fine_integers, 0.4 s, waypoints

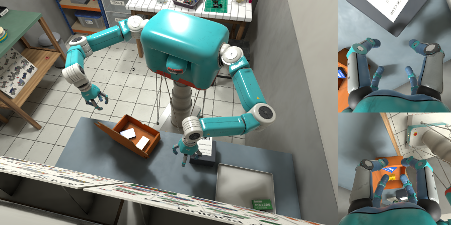R 491 -228 955, -8 21 -97, -64 74 21, 39, tips 0 -26 124, 27 0 123, 0 26 124, -27 0 124. L 514 265 905, 12 0 -99, -21 98 -2, 76, tips 0 45 123, 45 0 123, 0 -45 123, -45 0 123. Base. Camera 821 360 1747, -47 -27 -84, -48 88 -2
49112,-22789,95516,10860,-29248,-3553,3895,0,-2618,12353,2673,0,12334,0,2617,12371,-2703,0,12368,51380,26537,90491,-3219,29997,-167,7612,0,4493,12320,4478,0,12334,0,-4459,12304,-4509,0,12296,0,0,0

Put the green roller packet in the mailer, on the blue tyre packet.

49121,-22803,95515,10860,-29251,-3546,3865,0,-2623,12351,2711,0,12330,0,2626,12366,-2712,0,12363,52020,41283,90178,923,30194,-320,7615,0,4485,12323,4443,0,12332,0,-4465,12305,-4582,0,12291,0,1,2
